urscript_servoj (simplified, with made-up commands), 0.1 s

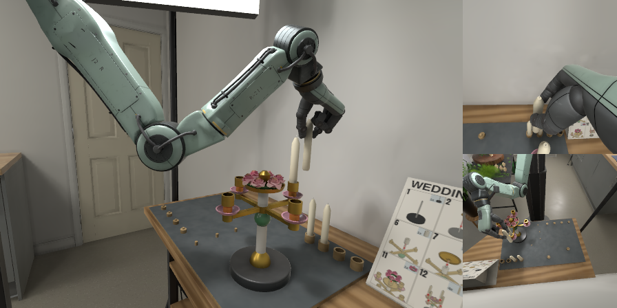R joints 35 29 106 32 -97 12, 654 -205 1224, 19 46 -87, 93 -36 1, 6, tips 19 38 148, 21 73 150, 8 54 76, -14 51 67. Torso joints 823. Base. Camera 100 -643 1277, 55 82 -18, 83 -55 3
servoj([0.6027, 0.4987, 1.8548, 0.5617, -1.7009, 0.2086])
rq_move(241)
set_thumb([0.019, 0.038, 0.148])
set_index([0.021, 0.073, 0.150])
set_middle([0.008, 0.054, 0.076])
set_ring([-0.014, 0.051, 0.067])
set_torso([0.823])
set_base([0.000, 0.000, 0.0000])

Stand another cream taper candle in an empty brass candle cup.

servoj([0.6009, 0.4178, 2.0350, 0.5655, -1.7848, 0.2806])
rq_move(255)
set_thumb([0.020, 0.047, 0.146])
set_index([0.022, 0.065, 0.147])
